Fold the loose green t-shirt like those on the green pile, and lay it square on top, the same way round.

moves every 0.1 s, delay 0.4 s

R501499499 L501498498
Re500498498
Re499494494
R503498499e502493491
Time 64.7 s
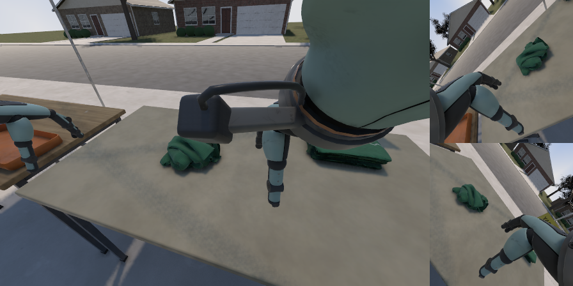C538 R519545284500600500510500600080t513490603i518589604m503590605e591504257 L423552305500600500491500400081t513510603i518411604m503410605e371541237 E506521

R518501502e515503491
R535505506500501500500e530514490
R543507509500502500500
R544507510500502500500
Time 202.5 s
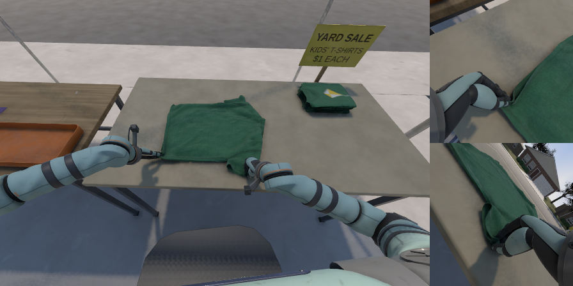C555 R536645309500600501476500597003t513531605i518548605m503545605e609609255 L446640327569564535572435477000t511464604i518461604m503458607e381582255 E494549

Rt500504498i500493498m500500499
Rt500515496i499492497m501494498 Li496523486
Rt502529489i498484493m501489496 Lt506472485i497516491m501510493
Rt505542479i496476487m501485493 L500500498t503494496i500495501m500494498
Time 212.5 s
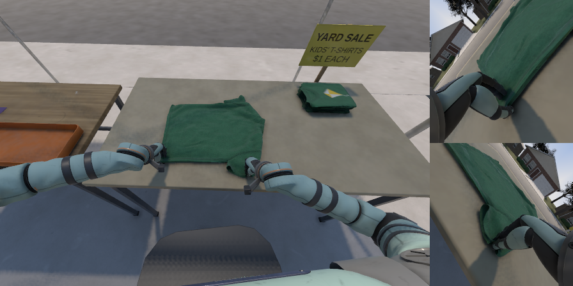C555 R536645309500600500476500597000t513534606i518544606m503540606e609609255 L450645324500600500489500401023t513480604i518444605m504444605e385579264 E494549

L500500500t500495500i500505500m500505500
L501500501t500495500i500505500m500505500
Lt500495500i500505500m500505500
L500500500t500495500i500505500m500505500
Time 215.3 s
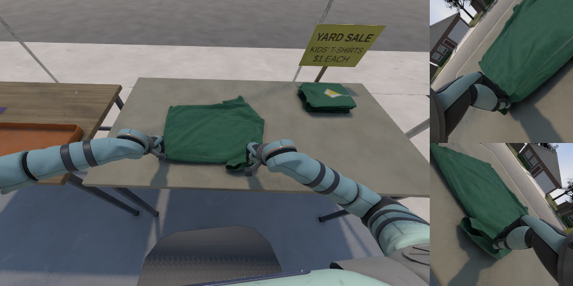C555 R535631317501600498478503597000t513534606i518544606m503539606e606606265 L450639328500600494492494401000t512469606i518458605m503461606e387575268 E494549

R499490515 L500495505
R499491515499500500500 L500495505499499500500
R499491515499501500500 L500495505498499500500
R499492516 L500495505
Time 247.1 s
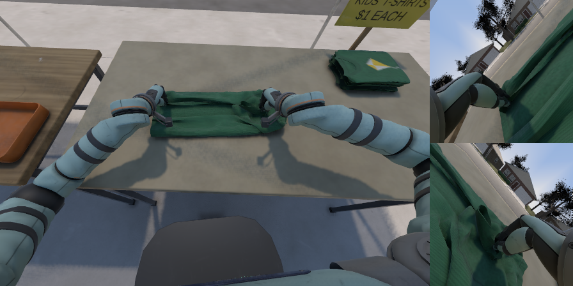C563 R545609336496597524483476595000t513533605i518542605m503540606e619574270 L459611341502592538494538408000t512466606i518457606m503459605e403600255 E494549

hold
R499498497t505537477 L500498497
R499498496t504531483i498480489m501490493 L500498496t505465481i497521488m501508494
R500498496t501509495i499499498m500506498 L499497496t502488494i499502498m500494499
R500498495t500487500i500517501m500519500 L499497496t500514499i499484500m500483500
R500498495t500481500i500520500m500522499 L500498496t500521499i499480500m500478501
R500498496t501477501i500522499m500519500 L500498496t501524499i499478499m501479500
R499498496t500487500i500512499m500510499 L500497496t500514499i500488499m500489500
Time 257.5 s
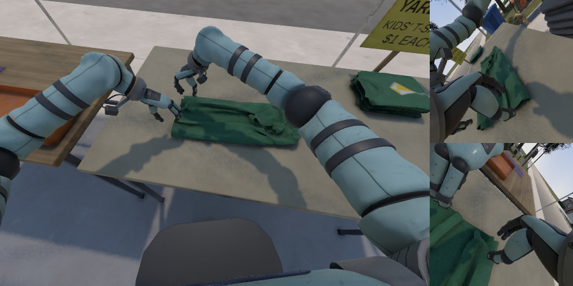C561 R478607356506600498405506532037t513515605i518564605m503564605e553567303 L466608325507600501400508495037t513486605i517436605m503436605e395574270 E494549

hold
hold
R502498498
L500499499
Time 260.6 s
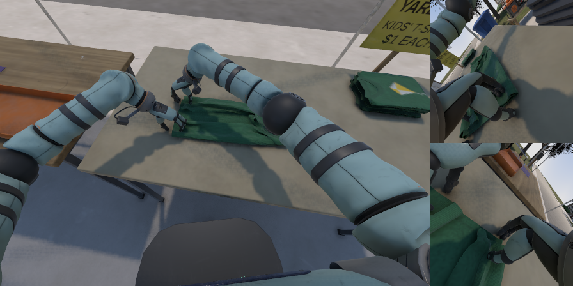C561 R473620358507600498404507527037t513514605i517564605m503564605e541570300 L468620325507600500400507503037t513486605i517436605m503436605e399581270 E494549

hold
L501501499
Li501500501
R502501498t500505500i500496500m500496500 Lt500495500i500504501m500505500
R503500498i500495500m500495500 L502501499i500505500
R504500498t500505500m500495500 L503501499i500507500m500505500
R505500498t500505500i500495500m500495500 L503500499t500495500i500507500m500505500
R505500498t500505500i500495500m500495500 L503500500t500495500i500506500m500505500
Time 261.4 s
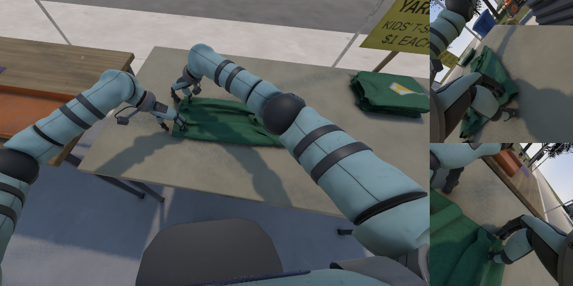C561 R473620358507600498404507527037t513514605i518564605m503564605e541570300 L468620325507600500400507503037t513486605i518436606m503436605e399581270 E494549

R504500498t500504500i500495500m500495500 L503500500t500495500i500507500m500505500
R504501498t500505500i500495500m500495500 L503500499t500495500i500508499m500505500
R504501498t500505500i500495500m500495500 L503501499t500495500i500507499m500505500
R504500498i500495500m500495500 L503501499t500495500i500507499m500505500
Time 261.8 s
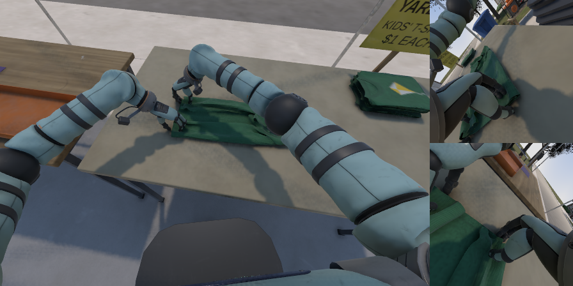C561 R474620358507600498404507527026t512520605i518559605m503558605e543570300 L469620325507600500400507503026t513481605i518443606m503442605e399581270 E494549

R504501498t500505500i500495500m500495500 L503500499t500494500i500506500m500505500
R504501498t500505500i500495500m500494500 L503501499t500494500i500506500m500505500
R505501498t500505500i500494500m500494500 L503501499t500493499i500506499m500505500
R505501498t500505500i500494500m500494500 L503501500t501492499i500507499m500505500
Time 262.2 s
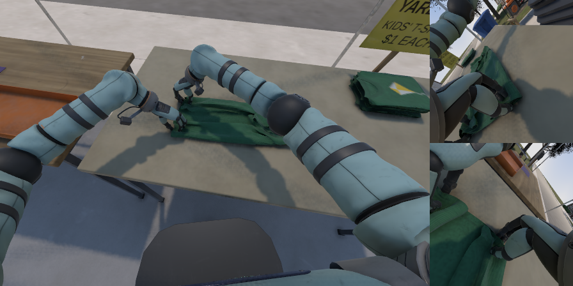C561 R475620357507600498404507527015t512524605i518553605m503552605e544571301 L470620325507600500400507503014t513476605i518449606m503448605e400581271 E494549

R504501499t501506500i500493499m500493499 L503501500t501493499i500506499m500505500
R504501499t500506500i500492499m500492499 L503501499i500506499m500505500
Rt500502499i500492498m500492498 Lt501498499i500505498m500505500
Rt500501499m501496498 Li499502499m500505500
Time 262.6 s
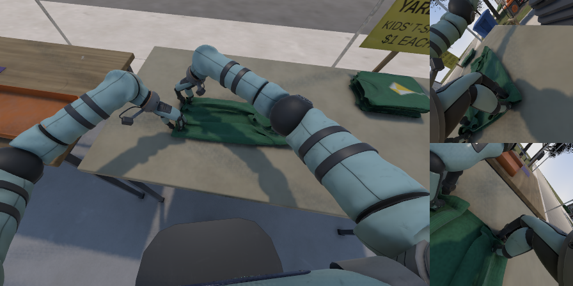C561 R476620357507600498404507527006t512529605i518548606m503547606e546572301 L471620325507600500400507503004t512471605i518455606m503453605e400581271 E494549

Rt501515495i498491496m501492496 Lt501492498i499504499m500502499
Rt503530488i497483492m502488493 Lt502476491i498513494m501505496
Rt505541477i496476486m502483490 Lt505464482i497522488m501509493
Rt506540476i497474485 Lt506460476i497526484m501512492
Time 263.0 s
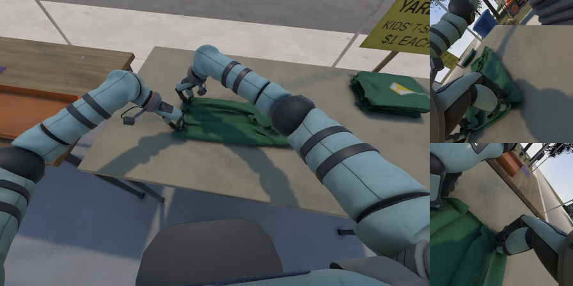C561 R477619357507600498404507527002t513530605i519544606m502544607e547572301 L472619325507600500400507503001t512471605i519458605m503458606e401581272 E494549

hold
hold
R501499499 L500499499t506462477i497526485
R502497499 L500496499
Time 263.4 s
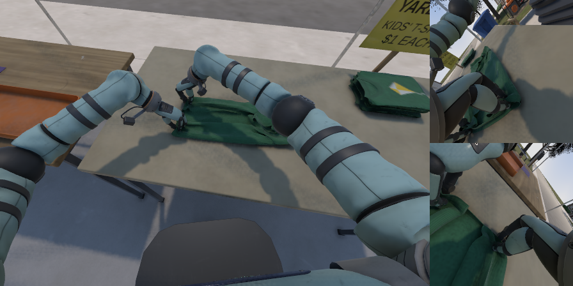C561 R477620357507600498404507527000t512531605i518543606m501544607e547572301 L472620325507600500400507503000t512469605i517458605m504458605e401581272 E494549

R502494499 L501494499
R502493498 L501493499t506461477i496526484
R502492498 L502493499m501510494
R502492498 L502492499
R503490498 L503490498
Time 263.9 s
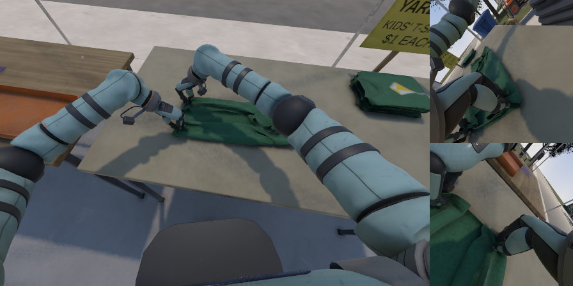C561 R478619357507600498404508527000t513532605i518543606m502544607e548572301 L472619325507600500400507503000t512468605i518458605m504460604e401581271 E494549

R505488498 L505489498m501510494
R506487498 L505488499
R506487498 L505487499
R505487498 L505487499
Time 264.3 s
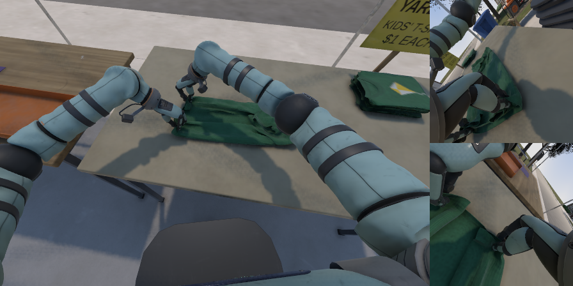C561 R478617356507600498404507527000t513532605i518543606m502544607e549571301 L472616325507600500400507503000t512468605i518458605m503461604e400579272 E494549

R505488499 L505488499m500511494
R506488499 L505488498
R506487498 L505488498
R505487498 L505487499
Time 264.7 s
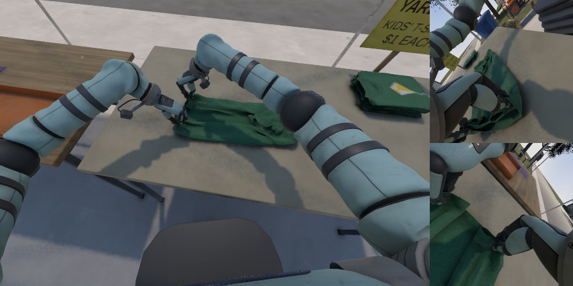C561 R480612356507600498404507527000t513532605i518543606m502544607e552570302 L474612324507600500400507503000t512468605i518458605m504460604e401577273 E494549

R505488498 L505488499
R503492498 L503493498
L502497498
hold
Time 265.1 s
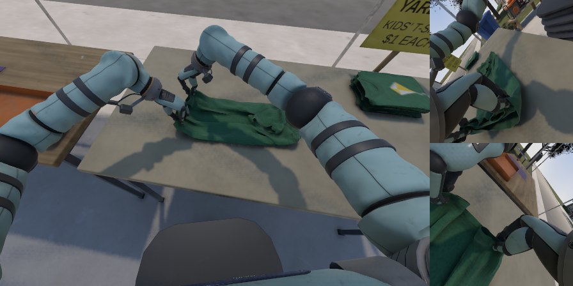C561 R482607356507600498404507527000t513532605i518543606m502544607e555568303 L476607324507600500400507503000t512468605i518459605m504461604e401574275 E494549

hold
hold
hold
hold
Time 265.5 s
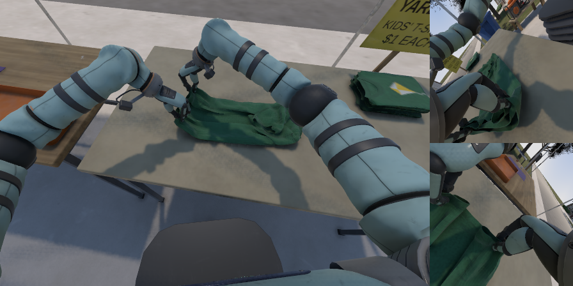C561 R483604356507600498404507527000t513532605i518543606m502544607e556567303 L477604324507600500400507503000t512468605i518459605m504461604e401573276 E494549

R502499499
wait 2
R501498498
hold
R500500499 L499501499
R499502499 L497505500
R498504499 L496508500
R498505499 L497508499
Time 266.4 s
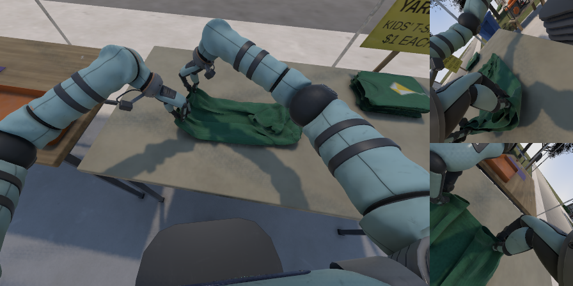C561 R483604356507600498404507527000t513532605i518543606m502544607e556567303 L477604324507600500400507503000t512468605i518459605m504461604e401573276 E494549

R498505498 L497508499
R498505498 L496509499
R498505499 L496509499
R498505499 L496508499
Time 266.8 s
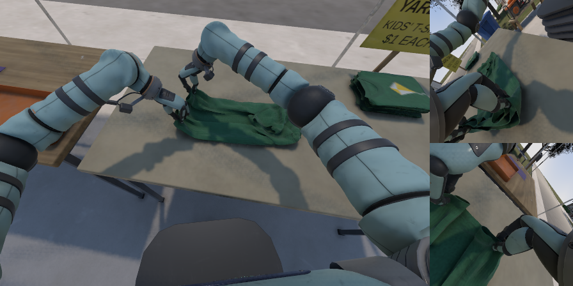C561 R482606356507600498404507527000t513532605i518543606m502544607e555567303 L476607324507600500400507503000t512468605i518459605m504461604e401574275 E494549

R498504499 L497508499
R498503499 L497507499
R499502499 L498506499
R499502498 L498506500
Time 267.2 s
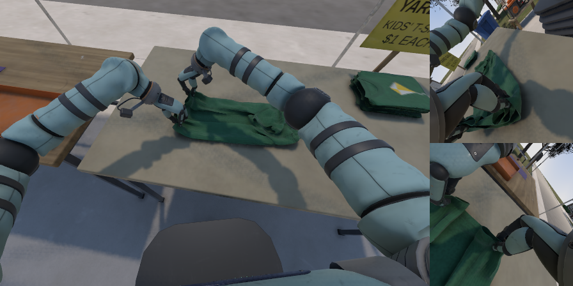C561 R481609356507600498404507527000t513532605i518543606m502544607e554569302 L474611324507600500400507503000t512468605i518459605m504461604e401577273 E494549

R499503498 L498507500
R499503499 L499507499
R499502499 L499504499
L499501499
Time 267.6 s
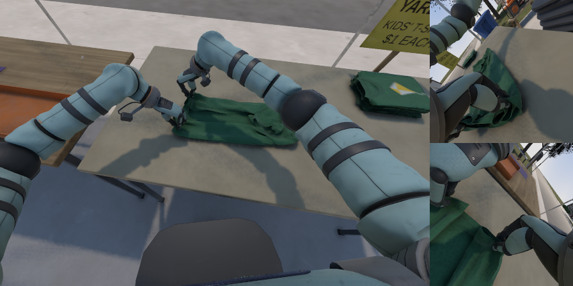C561 R480611356507600498404507527000t513532605i518543606m502544607e552569302 L473615324507600500400507503000t512468605i518459605m504461604e400579272 E494549

R501498498
hold
L501499499
Lt506462478i496525485m500510494
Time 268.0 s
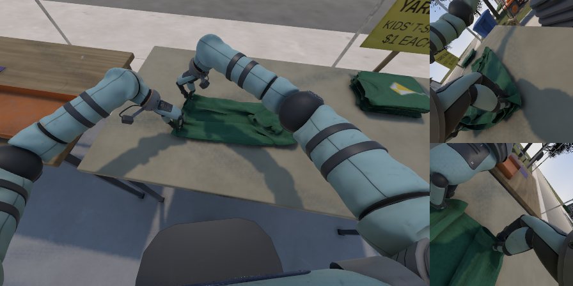C561 R479613356507600498404507527000t513532605i518543606m502544607e551570302 L472618325507600500400507503000t512468605i518458605m504461604e400580271 E494549

L499499499t503476488i498513493m500500498
L498499500t501502499i499492500m499484501
L498499500t500520500i500477500m499474502
L498498499t501523500i500477499m499478501
L497498499i500480499m500484500
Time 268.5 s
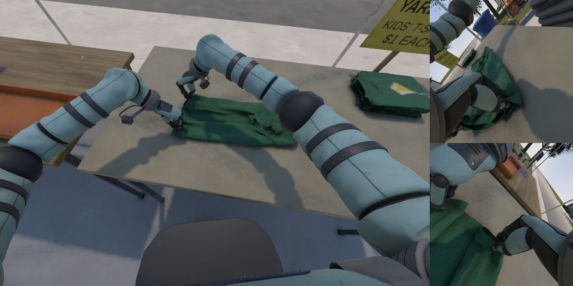C561 R479613356507600498404507527000t513532605i518543606m502544607e551570302 L472618324507600500400507503000t512468605i518458605m504461604e400580271 E494549

L498498499t500508500i500492500m500494500
L498498499
L497498499
L497498500i500501500
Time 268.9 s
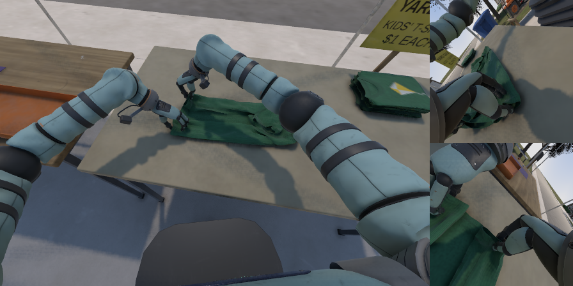C561 R479613356507600498404507527000t513532605i518543606m502544607e551570302 L470618325507600500400507503033t512484605i518438605m503438605e400580271 E494549

L498498500
L498498499
L498498499
L498498499
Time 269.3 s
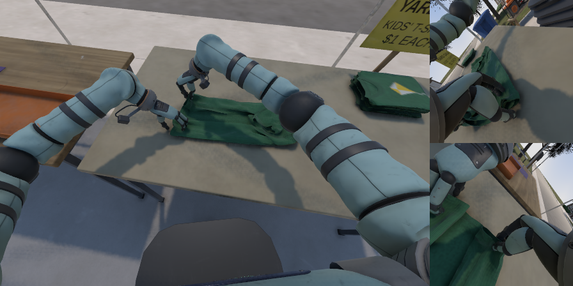C561 R479613356507600498404507527000t513532605i518543606m502544607e551570302 L469618325507600500400507503042t512488605i518433606m503433606e399580270 E494549

L497498500500500499500
L496494500500500495500
L494491501500500491500
L493490502500500489500
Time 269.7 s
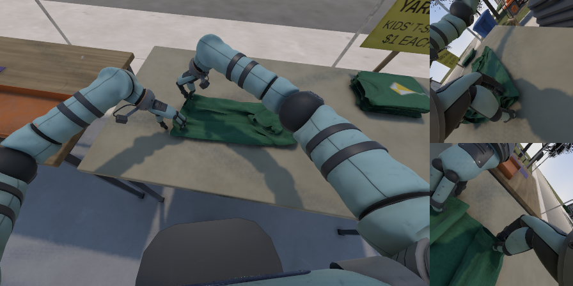C561 R479613356507600498404507527000t513532605i518543606m502544607e551570302 L468618325507600500400507503042t512488605i518434605m503434606e399580270 E494549

L494490502499500489500
L497493500
L499497499500500498500
L501498499
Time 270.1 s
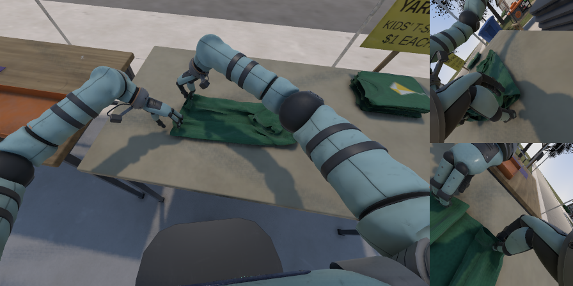C561 R479613356507600498404507527000t513532605i518543606m502544607e551570302 L465616326517599500401517503042t512488605i518434605m503434606e397581268 E494549

hold
hold
L501499499500500501500
L503500498500500503500
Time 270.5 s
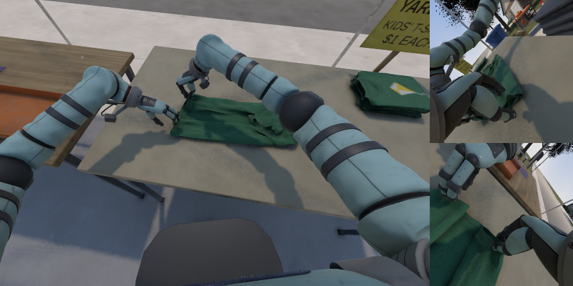C561 R479613356507600498404507527000t513532605i518543606m502544607e551570302 L464614326525597499403525503042t512488605i518434605m503434606e396582266 E494549

L506501498500500505500
L507501498500500505500
L507502498501500505500
L505503498501500504500
L503504498500500503500
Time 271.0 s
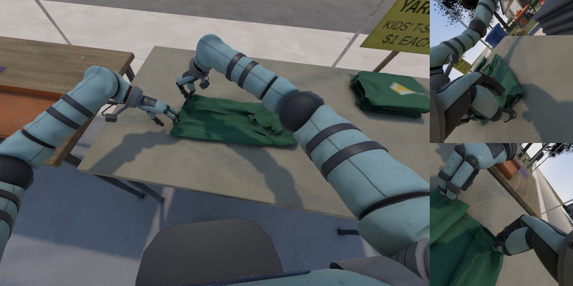C561 R479613356507600498404507527000t513532605i518543606m502544607e551570302 L465614326523597499403523503042t512488605i518434605m503434606e396582267 E494549

L501505499500500503500
L501505499
L501503499500500501500
L501502499
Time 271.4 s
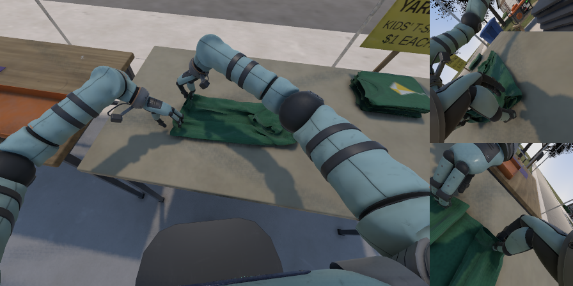C561 R479613356507600498404507527000t513532605i518543606m502544607e551570302 L467616326516599500401516503042t512488605i518434605m503434606e397581268 E494549

L501501499
L500501499
L500501499
L501502499
